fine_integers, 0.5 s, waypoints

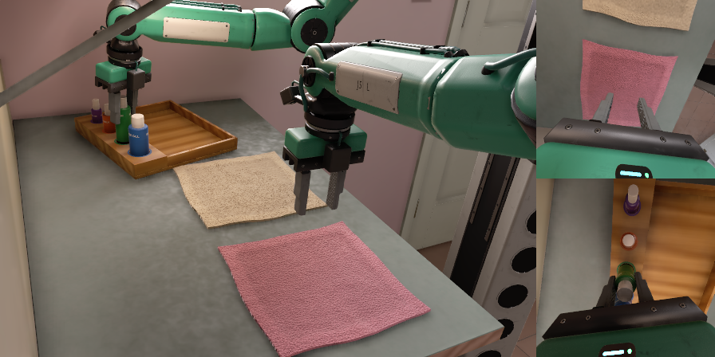R 695 -224 98, 10 -8 -99, -65 -76 0, 33. L 359 184 125, 0 -1 -100, -96 -28 0, 45. Base. Camera 545 823 523, -15 -86 -48, -99 13 7
69524,-22393,9803,29011,-10823,1811,3297,35853,18361,12511,25144,-18782,102,4512,0,0,0

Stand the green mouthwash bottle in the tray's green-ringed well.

69510,-22389,6825,29012,-10823,1826,2711,35854,18365,12511,25145,-18784,100,4512,-1,11,1
